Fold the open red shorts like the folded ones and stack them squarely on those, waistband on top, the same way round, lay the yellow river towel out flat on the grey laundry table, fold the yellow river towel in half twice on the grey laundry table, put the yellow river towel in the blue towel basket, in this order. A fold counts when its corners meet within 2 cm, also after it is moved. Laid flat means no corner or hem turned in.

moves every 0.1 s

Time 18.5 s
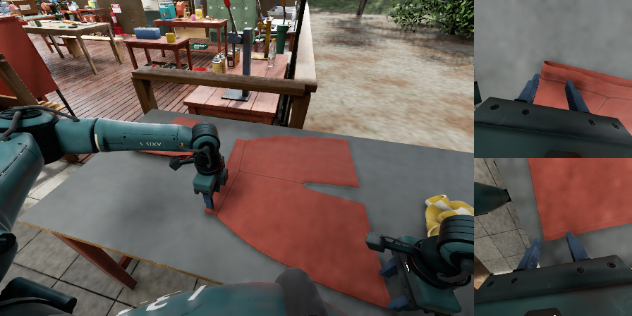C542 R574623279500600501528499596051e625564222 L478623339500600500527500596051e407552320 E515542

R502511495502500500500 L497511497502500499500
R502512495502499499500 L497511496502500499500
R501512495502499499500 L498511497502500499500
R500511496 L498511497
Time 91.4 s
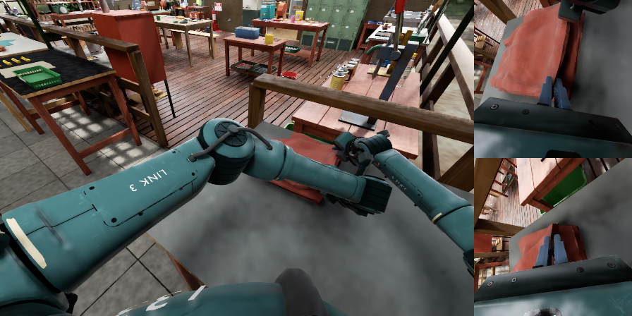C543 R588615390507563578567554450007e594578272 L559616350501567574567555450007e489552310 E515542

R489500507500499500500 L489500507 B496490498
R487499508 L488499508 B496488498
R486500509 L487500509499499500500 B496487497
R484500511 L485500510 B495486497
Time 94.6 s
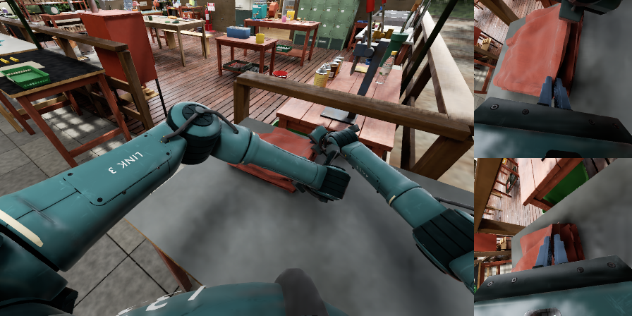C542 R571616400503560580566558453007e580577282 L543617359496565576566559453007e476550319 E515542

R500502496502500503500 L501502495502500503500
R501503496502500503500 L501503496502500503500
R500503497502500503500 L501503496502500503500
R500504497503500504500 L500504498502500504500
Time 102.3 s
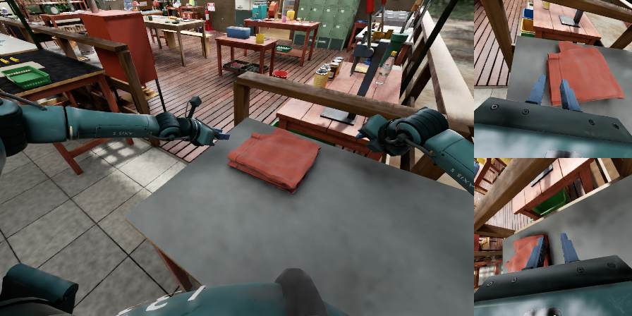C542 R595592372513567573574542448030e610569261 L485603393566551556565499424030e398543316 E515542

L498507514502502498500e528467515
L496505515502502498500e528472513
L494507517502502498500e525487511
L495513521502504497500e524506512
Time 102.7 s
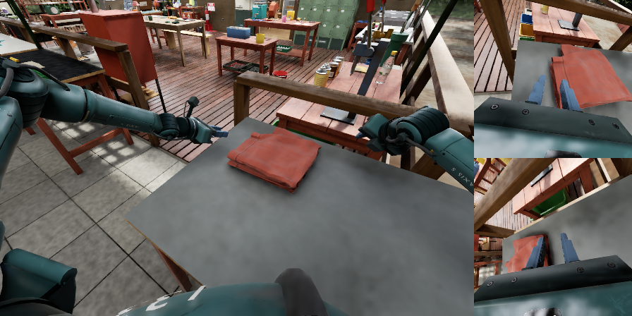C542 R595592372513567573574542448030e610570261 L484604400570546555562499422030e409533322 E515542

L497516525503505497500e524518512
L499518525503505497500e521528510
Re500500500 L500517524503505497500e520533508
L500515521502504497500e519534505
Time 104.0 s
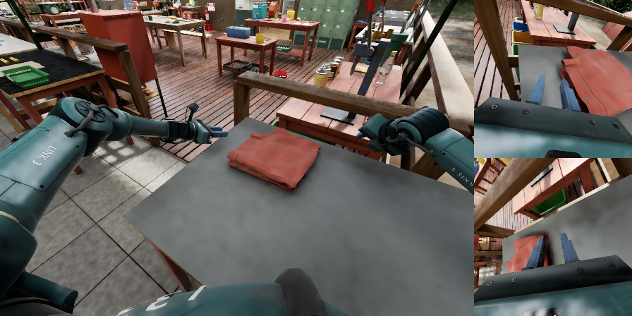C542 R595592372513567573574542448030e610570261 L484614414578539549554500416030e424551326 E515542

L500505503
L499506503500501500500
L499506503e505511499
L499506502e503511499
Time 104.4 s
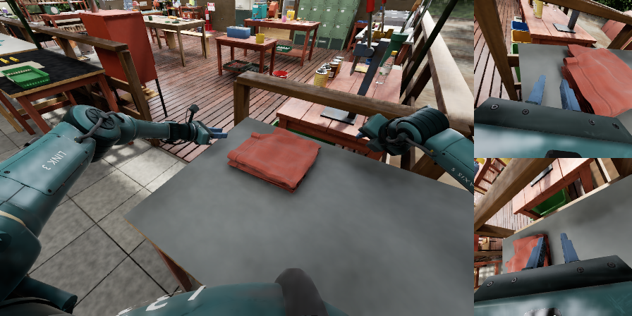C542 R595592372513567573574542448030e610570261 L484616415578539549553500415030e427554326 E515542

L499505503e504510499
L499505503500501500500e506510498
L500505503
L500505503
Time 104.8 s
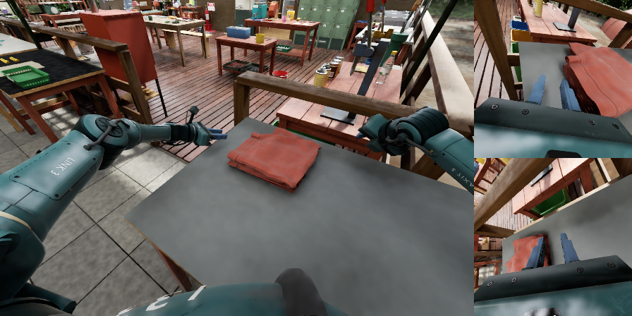C543 R595592371513567573574542448030e610570261 L484619416579539548552500415030e429559326 E515542

L499505502
L498505502
L500503501500501500500
hold
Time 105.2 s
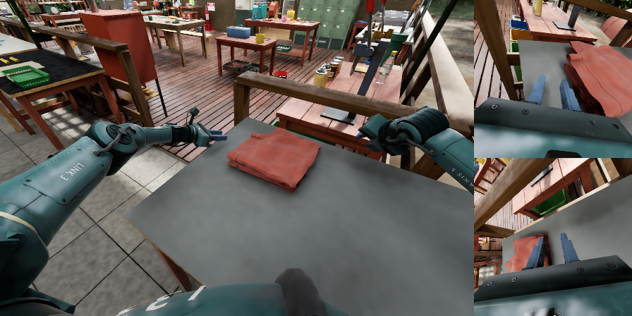C542 R595592372513567573574542448030e610570261 L483620417579539547551500414030e432562325 E515542

hold
hold
L499500500
L498500500 B500500499
L497500500500499500500 B500501498
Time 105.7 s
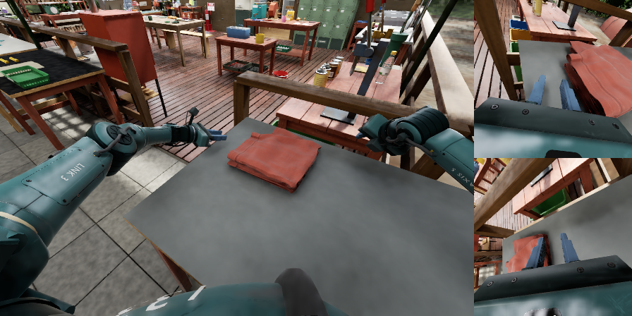C542 R595592372513567573574542448030e610570261 L483620417579539547551500414030e432563325 E515542

L496500500 B500501496
L494499500500499500500 B500502495
L493500499500499500500 B500502493
L491500498500498500500 B500503492
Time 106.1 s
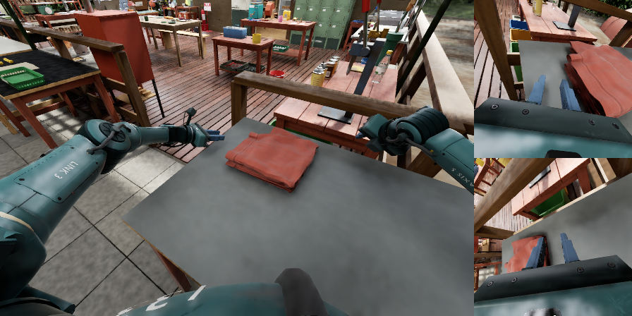C542 R595592372513567573574542448030e610570261 L480621416578539549553500415030e429561325 E515542

L489500498500498500500 B500503490
L488499498500498500500 B500503489
L487500498500497500500 B499503488
L487500498500497500500 B499504487
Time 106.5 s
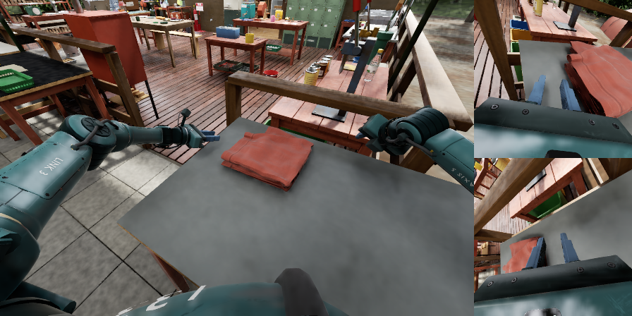C543 R595592371513567573574542448030e610570261 L476620416577539551556499417030e424558325 E515542

L485500497500497500500 B500504485
L483500497500497500500 B500505484
L482500496500497500500 B500505483
L481499495500497500500 B500505482
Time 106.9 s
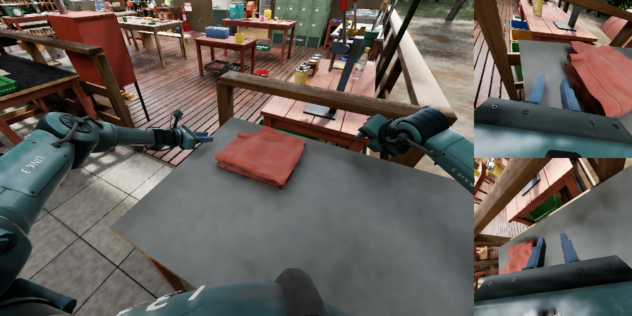C542 R595592372513567573574542448030e610570261 L468620414574539555560500420030e416556323 E515542

L480499495500496500500 B500506481
L479500495500496501500 B499506480
L478501494500496500500 B499506479
L478500493500496500500 B500506478
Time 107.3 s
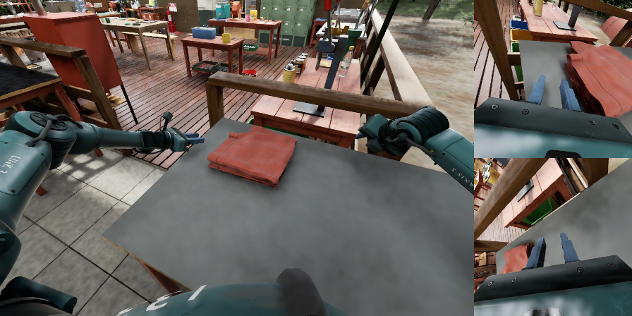C542 R595592372513567573574542448030e610570262 L459620412570539559565500424030e408554320 E515542

L477500493500495500500 B500507478
L476500493500495500500 B500507477
L476500492500495500500 B499507476
L476500491500496500500 B499507476
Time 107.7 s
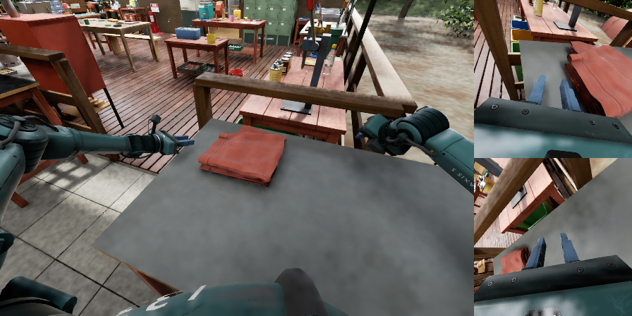C542 R595592372513567573574542448030e610570262 L449620409566539564570500429030e399553316 E515542

L475500490500496500500 B500507476
L475500490500495500500 B500507475
L476500490500495500500 B500508475
L476500489500495500500 B499508475
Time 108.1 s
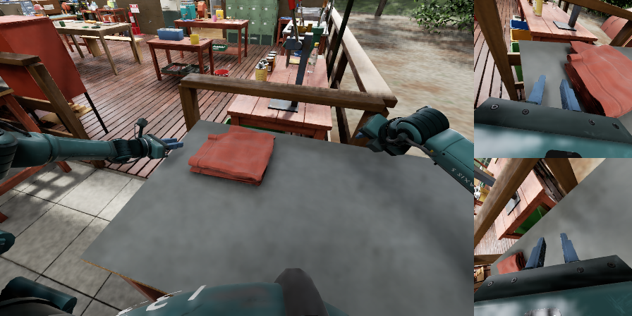C542 R595592372513567573574542448030e610570262 L438620405561539569575500434030e391552310 E515542

L475500488500495500500 B499508475
L475501487500495500500 B500507474
L476500488500495500500 B500507474
L477500488500495500500 B500507475
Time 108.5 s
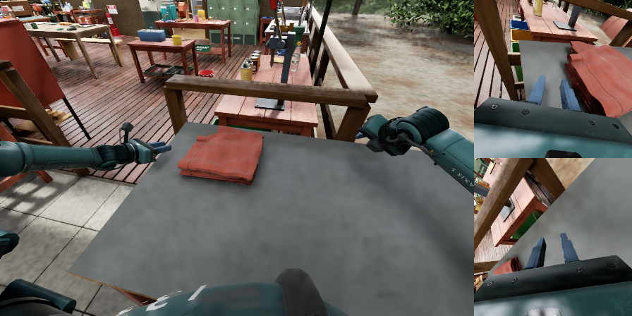C542 R595592371513567573574542448030e610570261 L429621400556539573579500439030e384551304 E515542

L477500487500495500500 B499507476
L477500486500495500500 B500507476
L479500486500495500500 B500507476
L479500487500495500500 B500507476
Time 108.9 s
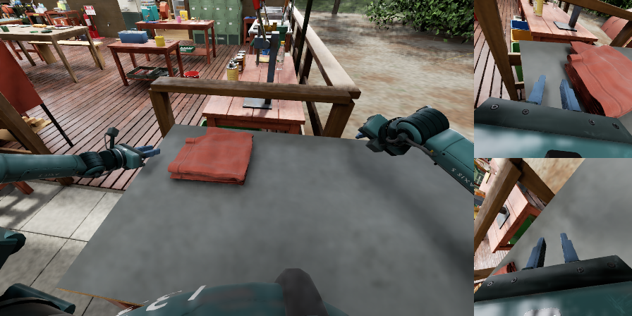C543 R595592371513567573574542448030e610570262 L418621394550539577584500446030e377551295 E515542

L479501487500496500500 B499507477
L481500486500496500500 B499507478
L482500486500496500500 B499507479
L483500487500496500500 B500506479
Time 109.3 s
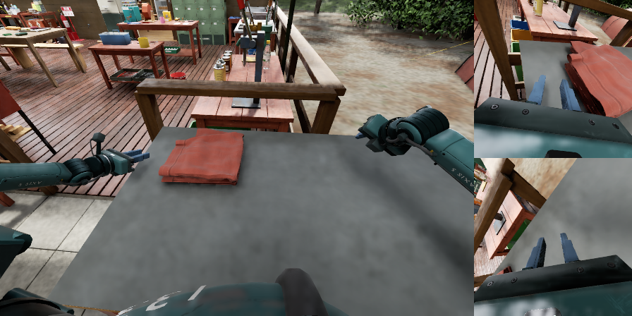C542 R595592372513567573574542448030e610570262 L410620388545539580587500451030e373550289 E515542

L483500488500496500500 B500506480
L485500488500496500500 B500505481
L485500488500497500500 B500505482
L486500488500497500500 B500505484
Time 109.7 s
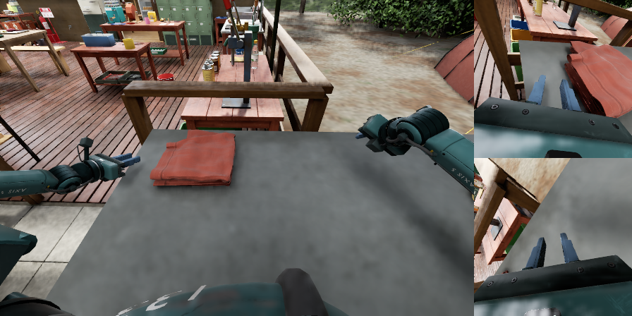C542 R595592372513567573574542448030e610570261 L403620383541539582590500456030e370548283 E515542

L488500490500497500500 B500505485
L489500490500497500500 B499504486
L490500491500497500500 B499504487
L490500491 B500503488
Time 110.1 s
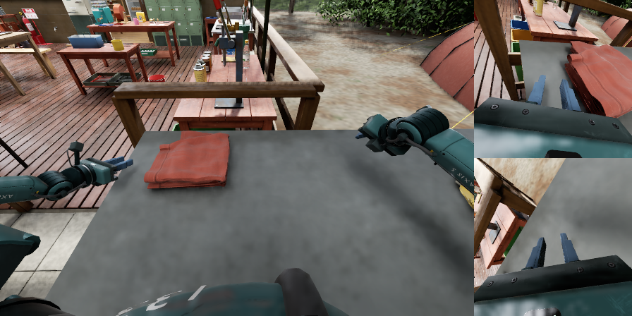C542 R595592372513567573574542448030e610570261 L399620379537539584591500460030e368547280 E515542

L492500493500498500500 B500503489
L493501494 B500503491
L495500495500499500500 B500503493
L495500495500499500500 B500502494
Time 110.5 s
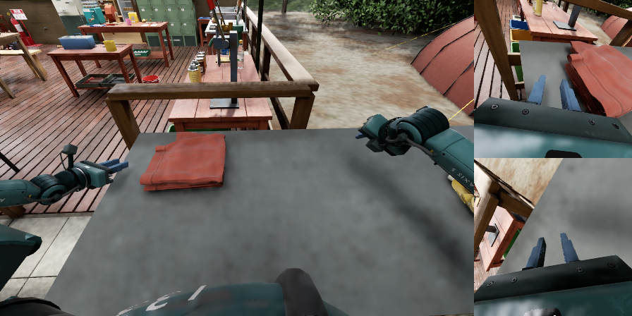C542 R595592372513567573574542448030e610570261 L396620376535539585592500462030e367546277 E515542

L497500496 B500501495
L498500497500499500500 B500501496
hold
L499501500
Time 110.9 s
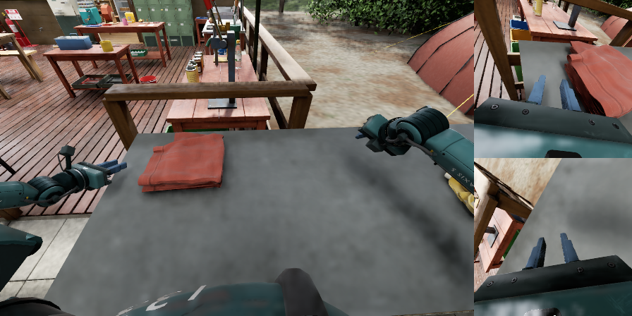C542 R595592372513567573574542448030e610570261 L395620375534539585593500463030e367546276 E515542

hold
hold
L502499508
L503497516501501500500
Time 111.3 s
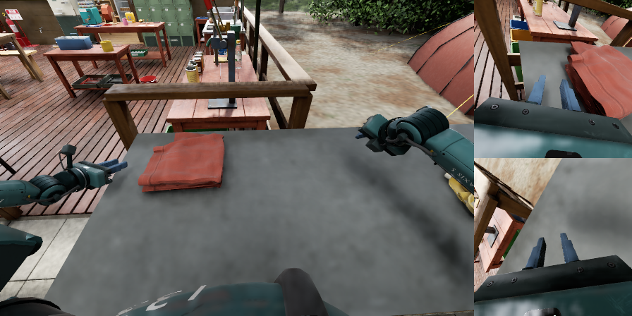C542 R595592372513567573574542448030e610570261 L395620378535539585593500462030e367546277 E515542

L505495523501502499500
L506495527501502499500
L506496531502502499500
L506497534502503500500
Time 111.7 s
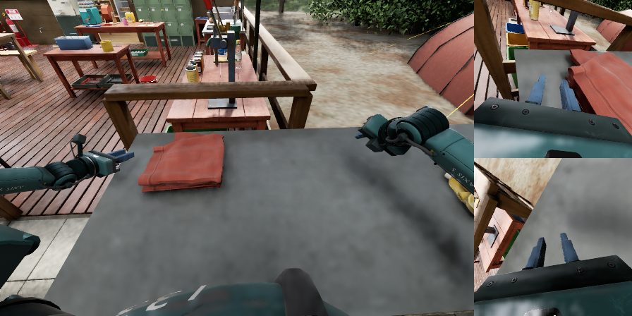C542 R595592372513567573574542448030e610570261 L397619388537537585592500460030e371549285 E515542

L507498535501503500500
L507498536501502499500
L506499536501502499500
L505500534501502500500
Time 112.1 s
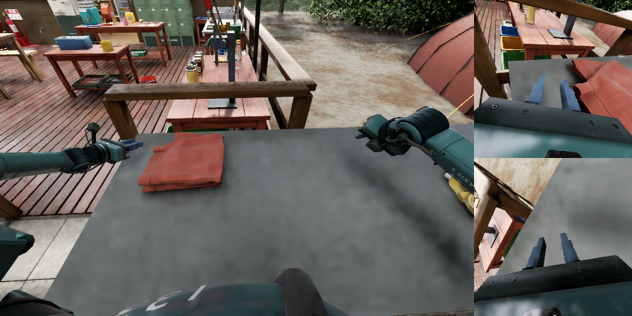C542 R595592372513567573574542448030e610570261 L401618405542535584589500455030e379553297 E515542

L505501532501502500500
L505501529
L504500524500501500500
L502500519500501500500
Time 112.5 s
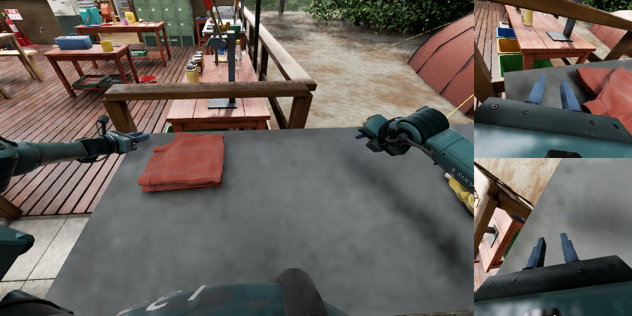C543 R595592371513567573574542448030e610570261 L403618415544535583589500453030e390557308 E515542

L501500512
hold
hold
hold
hold
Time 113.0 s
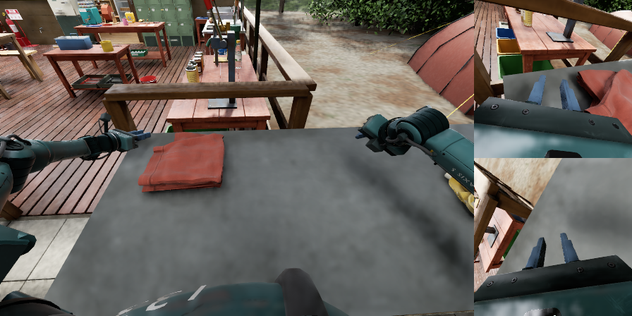C542 R595592372513567573574542448030e610570261 L403618418544535583588500453030e394559311 E515542

R500501501500500500516 L503494493499499500516
R499502502500500501500 L506487486497498501500
R498502502501500501500 L508481482496497502500
R498502502501500501500 L509481481496497502500
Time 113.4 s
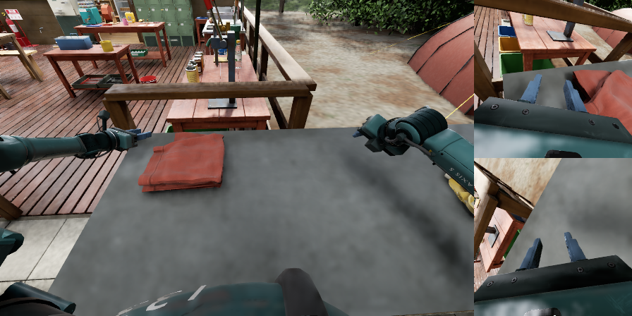C542 R594592372512567573574543448045e609570261 L405615414542537583589500455045e385552305 E515542

R498503502 L510481479495497502500
R498503503500500501500 L511481477495498502500
R498503503501500501500 L512481477495497502500
R498502503501500502500 L512482477495497502500
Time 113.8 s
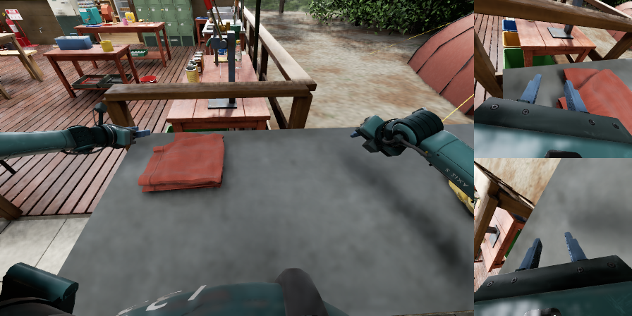C542 R594594373511567574573545449046e609571262 L409606404535545582592500460046e376543295 E515542

R498502503 L512483477494497502500
R498503503501500501500 L511484477494496502500e491484483
R498504504501500501500 L512486476494496502500e488501478
R498504504501500502500 L515491471492496503500e486511476
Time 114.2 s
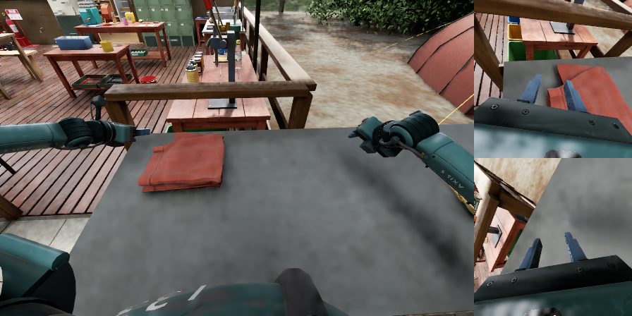C542 R593595375510566574572546449046e608572262 L413600396530551581594500466046e372539287 E515542

R497502504 L518493471494497504500e490511480
R497503504501500501500 L519495472496498504500e493508486
R497504504501500502500 L523497474497500505500e496505490
R497504504 L527497475497500505500e499502497
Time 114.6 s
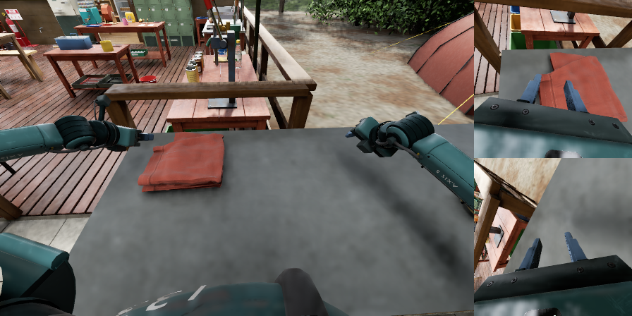C542 R592596377508565575571549450046e607572263 L422596382523560577595503469046e368542280 E515542

R497504505501499502500e497502502 L533498476497500505500e502500505
R497504505501499502500e497501502 L538498477496500505500e506497514
R498505504501500502500 L542500478496500506500
R497505504501500502500 L546498481497500506500
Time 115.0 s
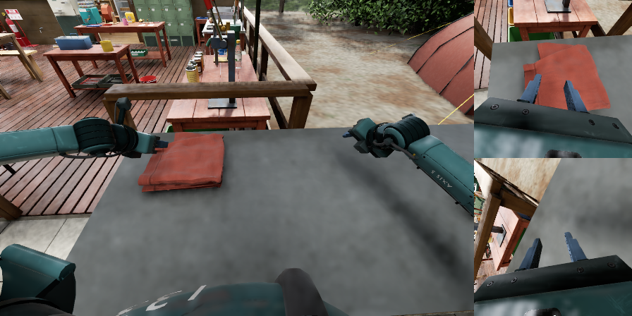C542 R590598379506564576570552451046e605573264 L437595372518565574595509469046e371541286 E515542

R497505505501500502500 L549499482496500506500
R496505505501500502500 L551500483496500506500
R496505505501500502500 L553500484496501506500
R497504505501500502500 L554500485496501505500
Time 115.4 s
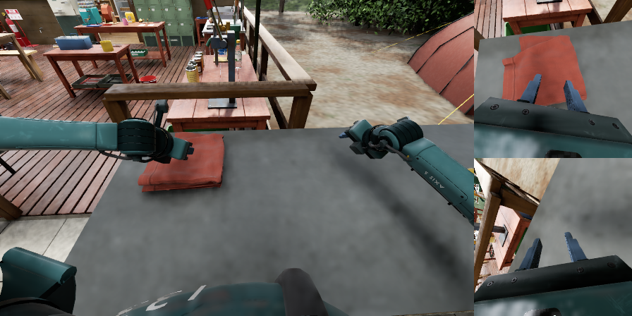C542 R589600380504563577569554452046e604574265 L456595365512569571594516469046e383536303 E515542

R498504505501500502500 L554499486496500505500e550485544
R497504505501500502500 L553500487497500506500e557485541
R497504505501500502500 L552500489497500506500
R497504505502500502500 L550500489496500506500
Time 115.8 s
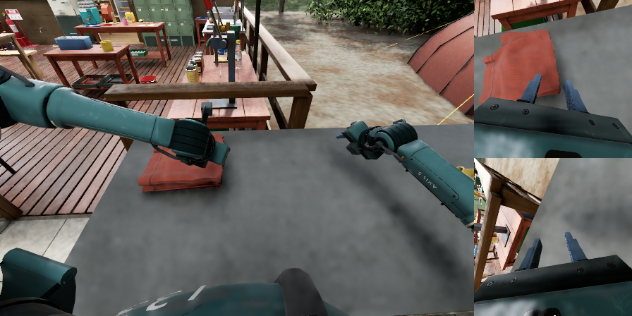C542 R588602383502562578567557453046e602575266 L478595359507573568592522467046e406531320 E515542

R497505504 L547501490497501506500
R497504504501500502500 L545501491500503507500
R496504504 L544502493502504508500
R497504505501500502500 L543504494503504509500
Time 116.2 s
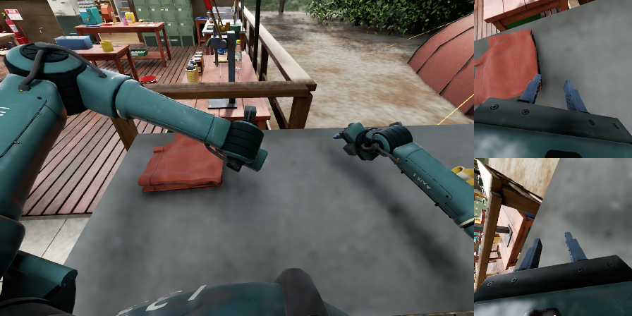C542 R586604385500561579565560454046e600577267 L500595354500574567588532465046e430530327 E515542

R497504505 L542506495503505508500
R497504504501499502500 L541507495503505508500
R497504504501499502500 L540508496503504508500
R498504504501500502500 L539509497503504508500
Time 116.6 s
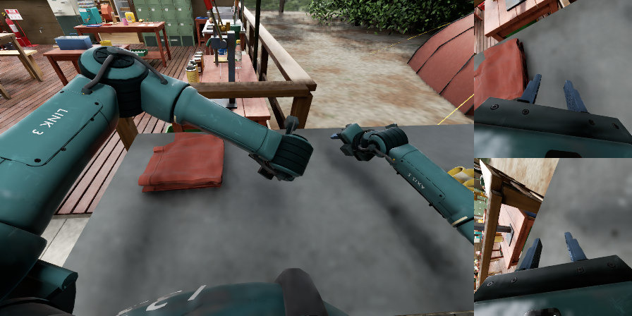C542 R586605387499560580564562455046e599577268 L516598352496571570582543462046e452532327 E515542

R497503504 L538510498503504507500
R498503503501500501500 L536510499503504507500
R498503503501500501500 L535510499503504507500
R498504503501500502500 L533511500502504506500
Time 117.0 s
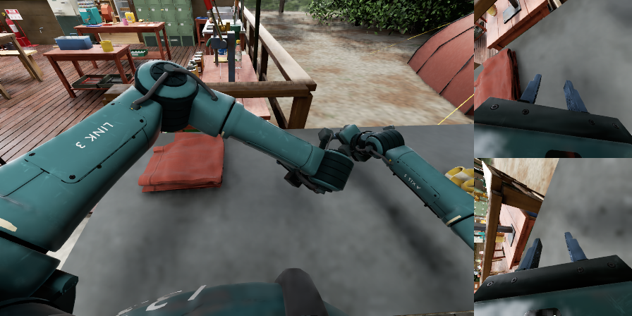C542 R585607388497558581563564456046e597578269 L534602351491567574573555460046e471536322 E515542

R497503503 L531511501502504506500
R498503503501500501500 L530510501502504506500
R498502503501500501500 L529509501502504505500
R499502503 L526509501502503504500
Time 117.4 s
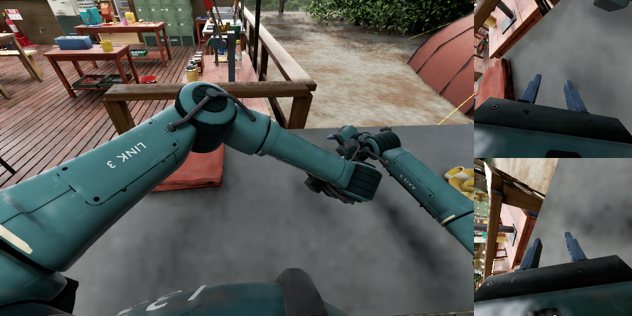C542 R584608390496557582561566457046e596579270 L547607352489564576566562458046e484541315 E515542

R498502503500500501500 L524508502502503504500e523519484
R498502502 L522508502502503504500e518522485
L515506501502502503500e514517488
L507503500
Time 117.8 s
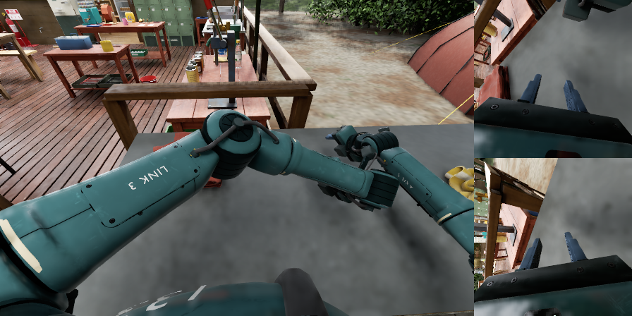C543 R583608391496557582561567457046e595579271 L555609352488561579561567457046e492549308 E515542

hold
hold
hold
B500499504
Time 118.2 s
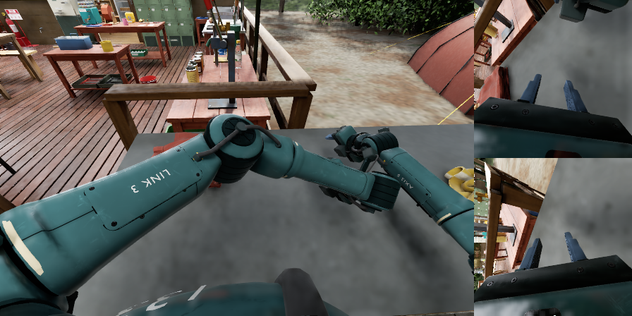C542 R583609391496557582561567457046e595579271 L556610352489560579561567458046e492549308 E515542

R500500501 B500496513
B500491526
B501487539
B502483550
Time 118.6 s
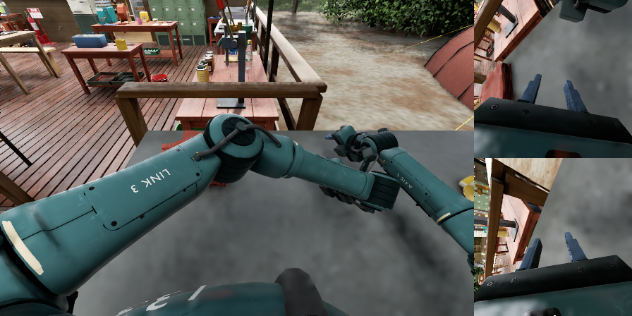C542 R583609391495557582561567457046e595579271 L556610352489560579561567458046e492549308 E515542

B502480560
B502478568
B502476574
B502475577
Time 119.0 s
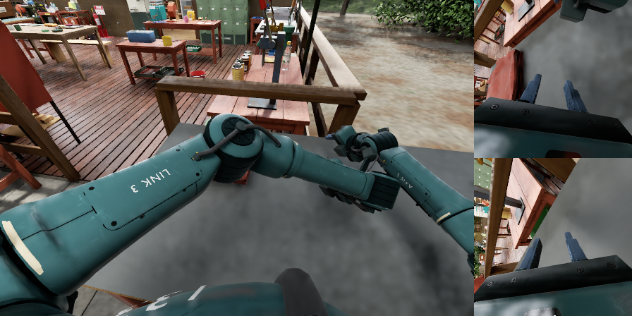C542 R583609391496557582561567457046e595579274 L556610352489560579561567458046e491549308 E515542

B503474578
B503475576
B502476572
B502479566
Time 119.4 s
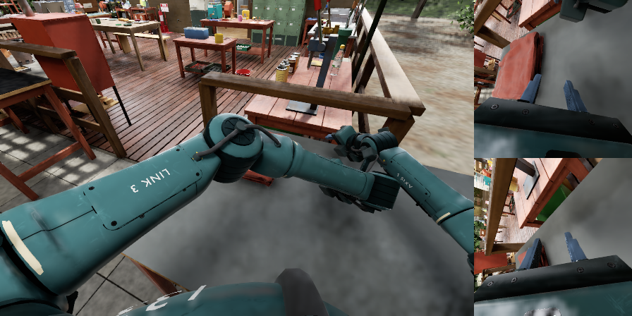C543 R583609391496557582561566457046e595578271 L556610352489560579561567457046e492549308 E515542

B502481558
B501485548
B501488536
B501492524
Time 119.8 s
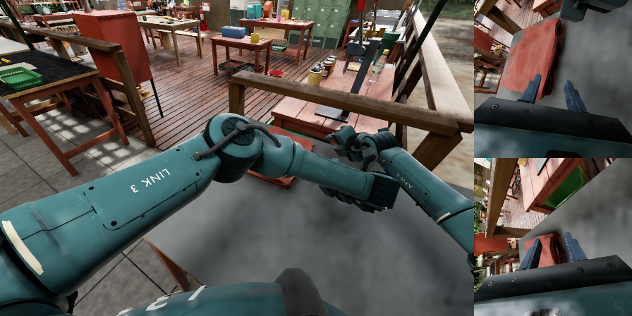C543 R583609391496557582561566457046e595578272 L556610352489560579561567457046e492549308 E515542

hold
hold
hold
hold
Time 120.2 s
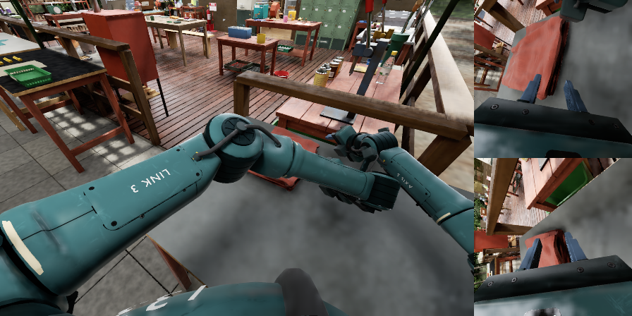C542 R583609391496557582561566457046e595579271 L556610352489560579561567457046e492549308 E515542

hold
R500501500 L500501500
R499503500 L499503501
R499505501 L499505501
R498506501500500501500 L498506501500500501500
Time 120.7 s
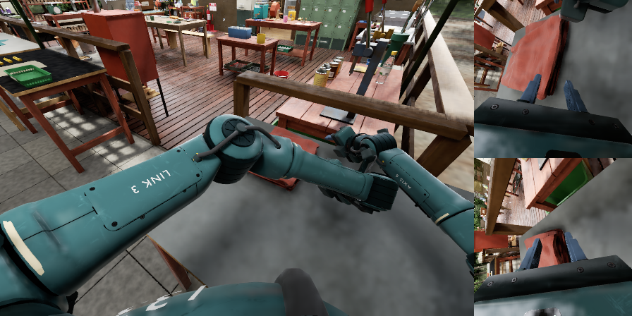C542 R583610391496557582561567457046e595579271 L556611352489560579561567458046e492550308 E515542

R498506500 L498505501
R498505500501500501500 L498505501
R499505501 L498506502
R499505501 L498506502501500501500
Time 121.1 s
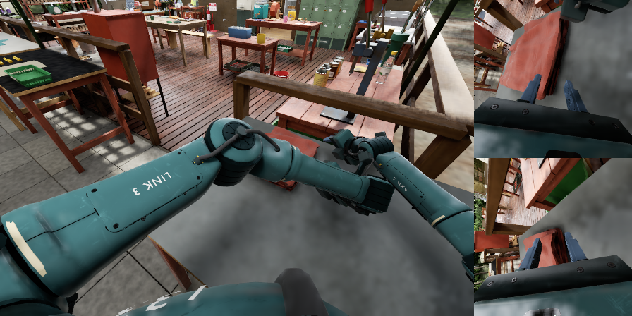C542 R582612391495556582560568457046e594580271 L555613353488560579560568457046e492551308 E515542

R499506500 L498505501
R498506500 L499505500
R498506501501500501500 L499506501
R498506501 L499506501
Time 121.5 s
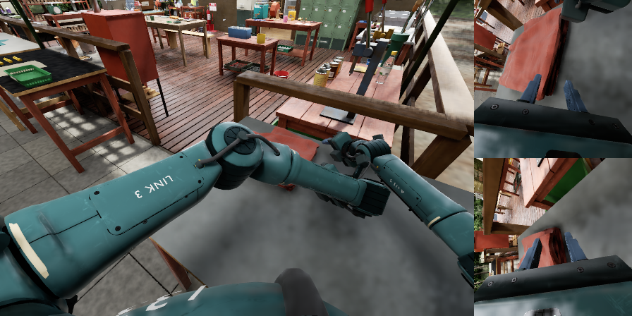C542 R582614392495556582560568458046e593581271 L554615353488559580559569458046e492553307 E515542

R499506500 L498506501500500501500
R499505500 L498505501
R499505501 L499505501
R499505501500500501500 L499505501
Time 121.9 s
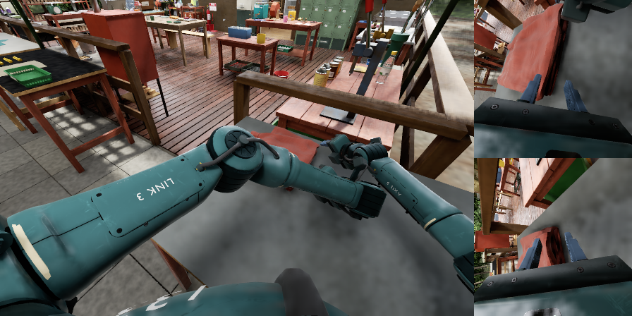C542 R581617392494556583559569458046e592582271 L553618354487559580559569458046e492554307 E515542

R498505500 L498505501e498508501
R498505500 L498505502501500501500
R498506501501500500500 L498506502
R499506501 L499506501
